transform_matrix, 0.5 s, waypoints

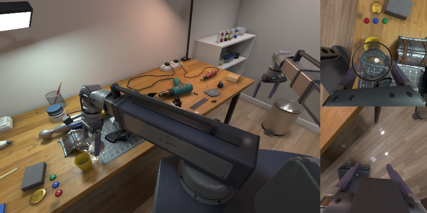R 649 -260 805, 0 0 -100, 0 -100 0, 80. L 169 595 819, -28 18 -94, 53 85 0, 71. Camera -158 262 1313, 78 11 -62, 12 -99 -2
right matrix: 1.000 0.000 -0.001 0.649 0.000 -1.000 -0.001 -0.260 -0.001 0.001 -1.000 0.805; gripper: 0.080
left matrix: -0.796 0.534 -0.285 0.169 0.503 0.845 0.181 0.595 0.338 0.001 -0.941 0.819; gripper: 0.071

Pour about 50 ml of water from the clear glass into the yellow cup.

right matrix: 1.000 0.000 -0.001 0.649 0.000 -1.000 0.000 -0.260 -0.001 0.000 -1.000 0.805
left matrix: -0.734 0.534 -0.419 0.163 0.463 0.845 0.265 0.599 0.496 0.001 -0.868 0.836; gripper: 0.061
